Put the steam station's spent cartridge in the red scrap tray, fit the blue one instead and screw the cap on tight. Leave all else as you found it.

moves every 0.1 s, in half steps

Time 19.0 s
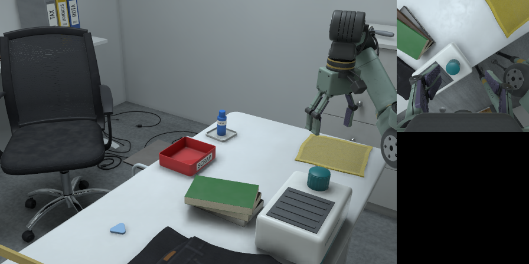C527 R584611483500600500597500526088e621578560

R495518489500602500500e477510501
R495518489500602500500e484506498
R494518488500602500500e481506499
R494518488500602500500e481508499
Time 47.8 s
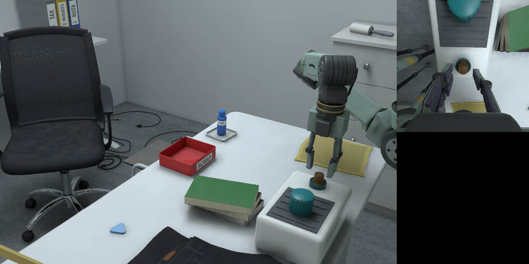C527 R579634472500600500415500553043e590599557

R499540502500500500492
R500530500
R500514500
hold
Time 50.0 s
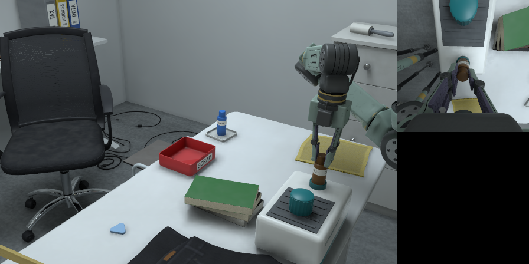C527 R579625472500600500415500553022e591595555

R463450530500514500500
R441470551500522500500
R427490563502528501500e524512522
R418502569502530501500e525514523
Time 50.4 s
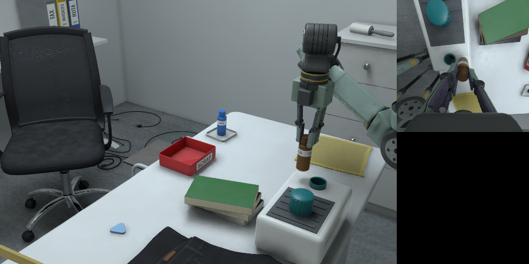C527 R569617479501600499422501563022e594595558

R418508569502532501500e523510519
R414510571502532501500e535486516
R417508571500532503500e532480511
R417506571500532503500e514494505
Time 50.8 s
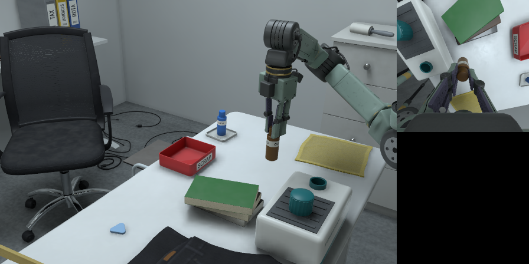C527 R549619496501600499442501581022e600594561

R417508571500532503500e498502499
R415510569502532501500
R415508569502532501500
R416508572502532501500
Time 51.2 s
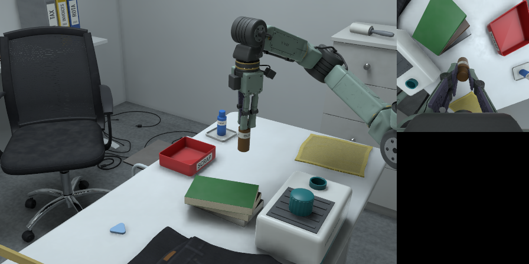C527 R532620511501600499463501593022e598595560

R416510572502532504500
R416510568502532504500
R415508569502532501500
R415512569502532501500
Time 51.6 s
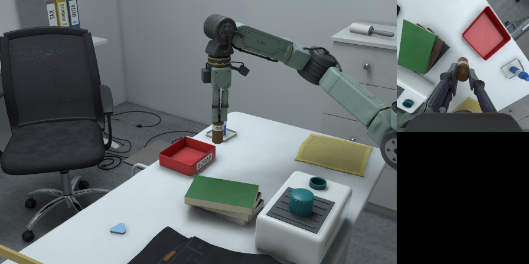C527 R514622527501600499485501599022e591595556

R415518569503532502500
R425524562503528502500
R442530547503522502500
R461528531502514501500
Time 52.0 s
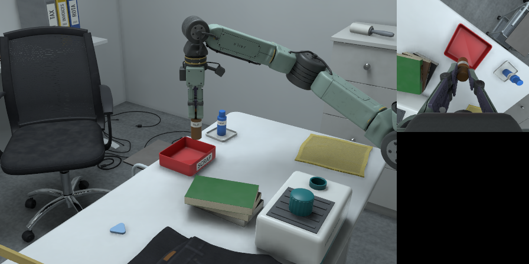C527 R499627540501600499506501600022e582597549

R478518516502508501500
R491506506
hold
R498500499
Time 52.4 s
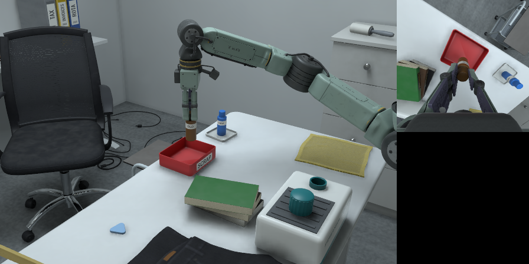C527 R496629542500600500509500600022e580598548

hold
hold
hold
R500518500
R500540500
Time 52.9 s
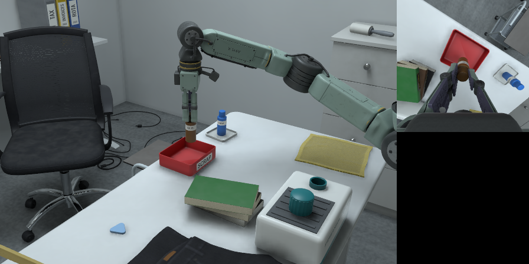C527 R496631542500600500509500600022e580599548

R500562500
R500574500
R500568500499500502500
R500556500
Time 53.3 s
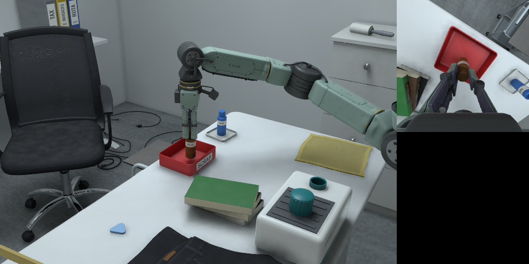C527 R496645542500600500509500600022e582606553

R502534501
R500516500
hold
R500500500
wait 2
R500500500500500500516
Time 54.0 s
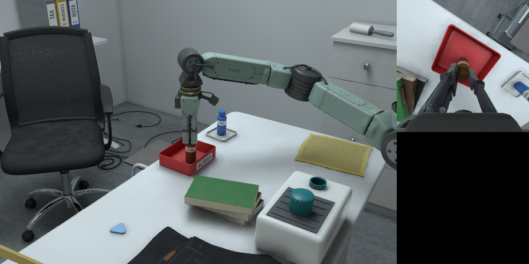C527 R496649542500600500509500600022e583609554

hold
hold
hold
hold
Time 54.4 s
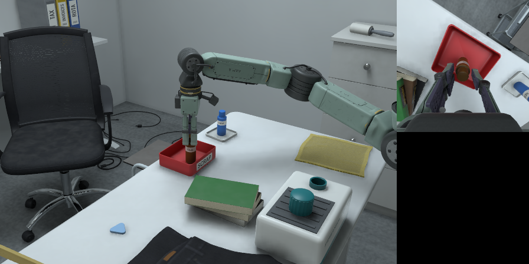C527 R496649542500600500509500600038e583609554

hold
R500490500
R500472500
R507458510500502500500
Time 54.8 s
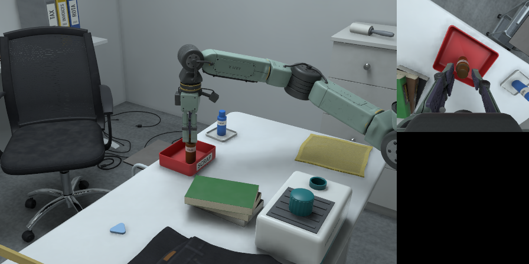C527 R496646542500600500509500600038e583607554

R518456530500508500500
R532466555500512500512
R543484573500516500500
R551496586500518500500
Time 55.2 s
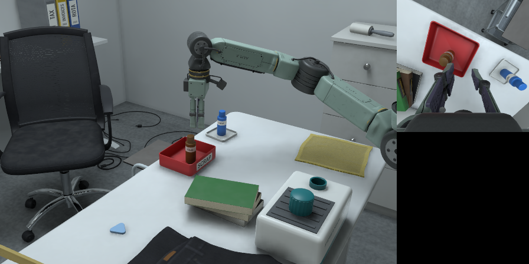C527 R503640555500600500519500598038e589604558

R552500589500520500500
R550500588500520500500
R550500588500520500500
R552500589501520498500
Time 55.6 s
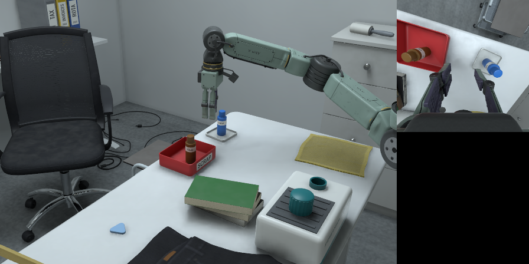C527 R514640574499600500534500594050e600604565

R551500586501520498500
R547498576500516500500
R537498561500512500500
R526500543500510500500
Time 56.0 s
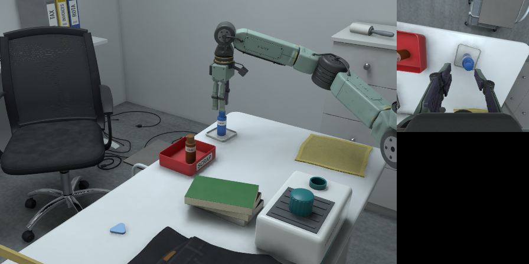C527 R523639589499600500544501590050e607604568

R512502521
R504500508501502498500
R500500503
hold
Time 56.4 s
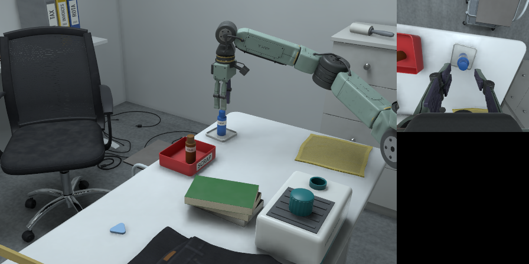C527 R525640591500600500546500589050e608604569

R500500500
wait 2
R496514502
R494528505500500500486
R494540505
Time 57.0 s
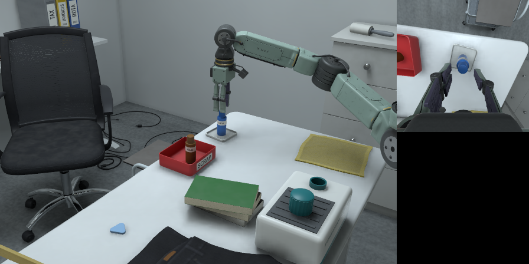C527 R524642592500600500546500589049e608605569

R496542502
R500532500
R501518498
hold
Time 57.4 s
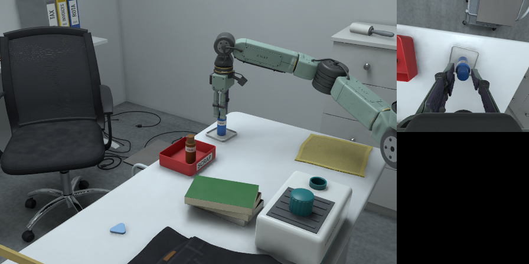C527 R524649592500600500546500589036e609609570

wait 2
R499500502500500500482
hold
R500500500
hold
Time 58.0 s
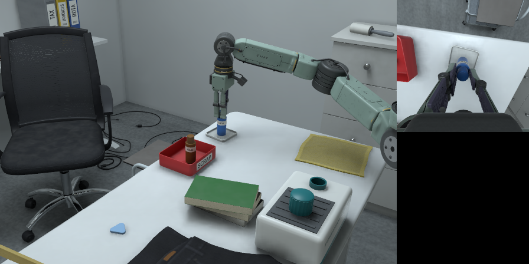C527 R523649592500600500546500589024e608609570

hold
hold
hold
R500500500500500500495
R500492500
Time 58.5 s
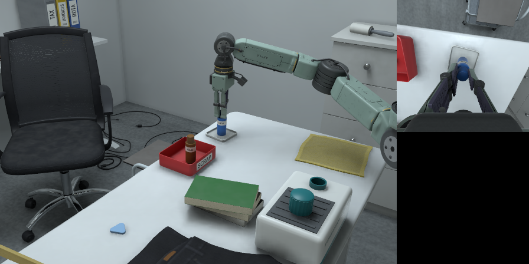C527 R523649592500600500546500589022e609609570

R500478500
R502454497
R504428491500498500500
R508410479500492500500
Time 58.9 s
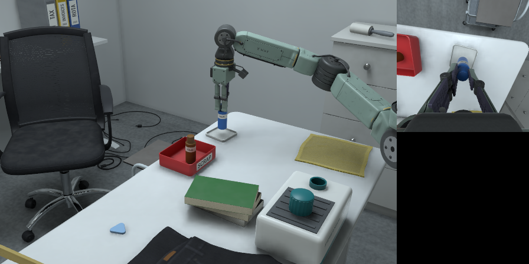C527 R524643591500600500545500589022e608604568

R515406466500488500500
R525422444500482500500
R536452423500474500500
R544478408498468499500
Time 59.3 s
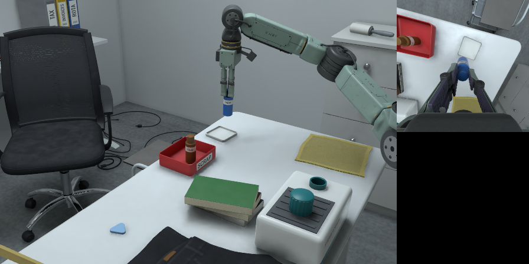C527 R529624580499600501533499594022e612596568

R547490401498466499500
R545496400498466499500
R547496398498466499500
R544496401497468498500
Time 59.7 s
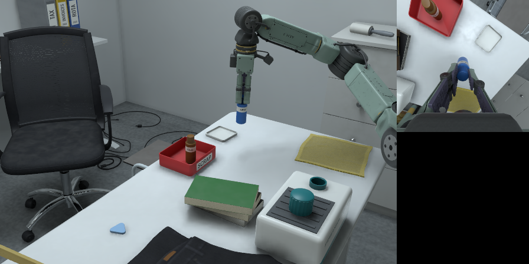C527 R539622558499600501508499600022e621596570

R545496400497466498500
R547496398498466499500
R548494399498466499500
R547494401498466499500
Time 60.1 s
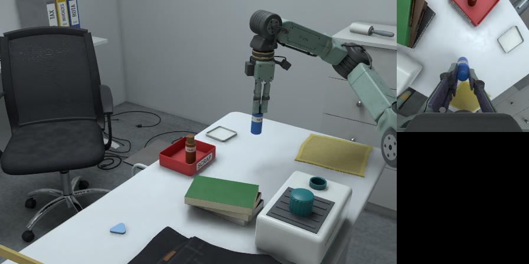C527 R549621537499600501484499599022e624596571

R547496398497466498500e494492495
R545496397497466498500e487488493
R545494397498466499500e480486490
R545494400498466499500e471488489
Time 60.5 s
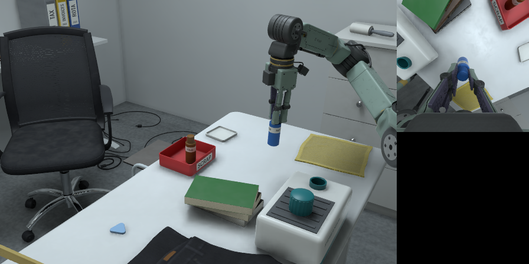C527 R558620516500600501460499592022e622594569

R545494400498466499500e466486485
R545494400498466499500e462482480
R544496398498466499500e456480476
R545496397498466499500e451474469
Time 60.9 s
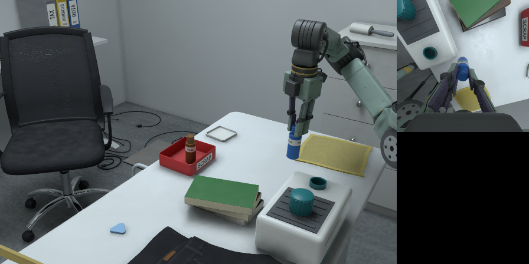C527 R568619494500600501438499579022e614589565

R545496400498466499500e443478466
R542496407497468500500e423498464
R533498423498474499500e427502464
R523500448497482498500
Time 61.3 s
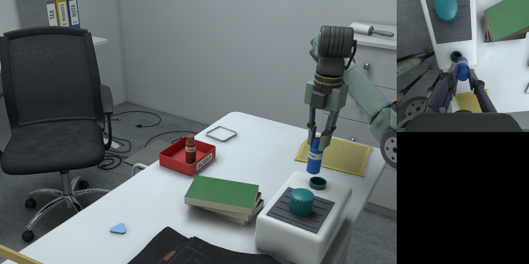C527 R577618476499600501422499563022e600586557

R513500472
R504500488498496499500
hold
hold
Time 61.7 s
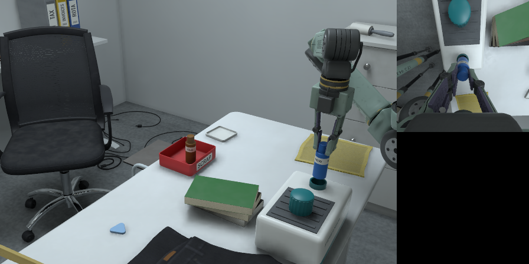C527 R578618472500600500419500559022e597586555

hold
hold
hold
R500510500
R500520500
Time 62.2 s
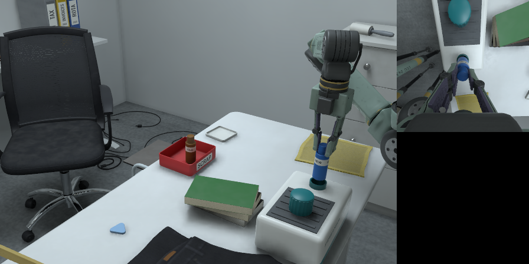C527 R579620472500600500419500559022e597586555

R500524500
R500528500
R500534500
R500542500
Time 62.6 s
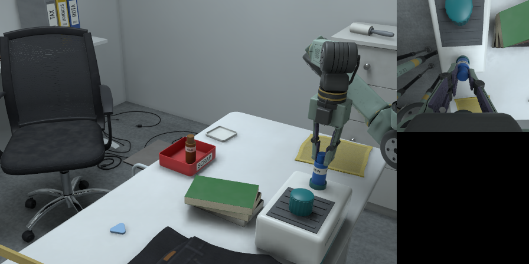C527 R578627472500600500419500559022e596589556

R500548500e502516511
R500552500
R499552502
R500546500
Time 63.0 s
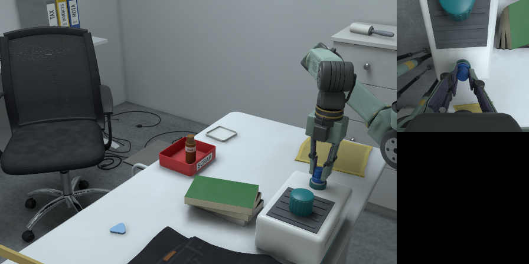C527 R578638472500600500419500559022e596593558

R500530500499500502500
R500512500
hold
hold
R500502500500500500516
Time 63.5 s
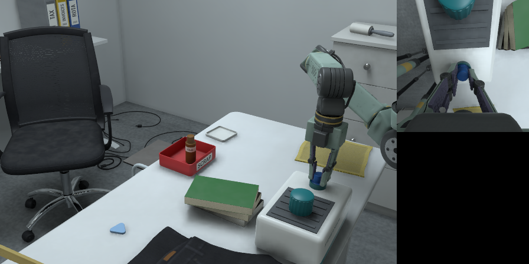C527 R578640472500600500419500559022e596595559

hold
hold
hold
hold
